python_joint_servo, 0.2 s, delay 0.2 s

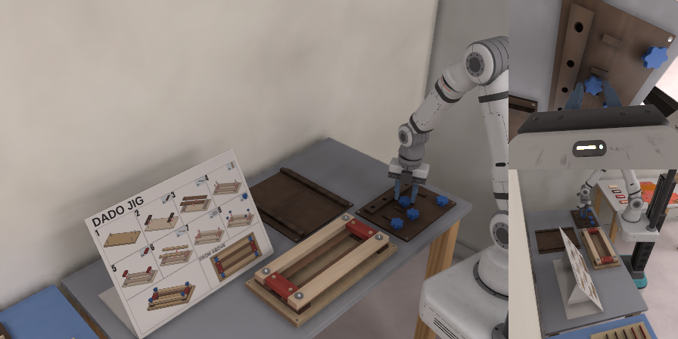R joints 5 23 127 0 30 -131, 467 -35 891, 0 0 -100, -81 -59 0, 38. Torso joints 492. Base. Camera -525 1032 1922, 73 -40 -55, -50 -87 -4
arm.servo_j([0.084, 0.398, 2.219, -0.002, 0.525, -2.280])
arm.gripper.move(0.038)
torso.move(0.492)
base.move(0.000, 0.000, 0.000)

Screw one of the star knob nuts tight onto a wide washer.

arm.servo_j([0.084, 0.422, 2.224, -0.003, 0.495, -2.279])
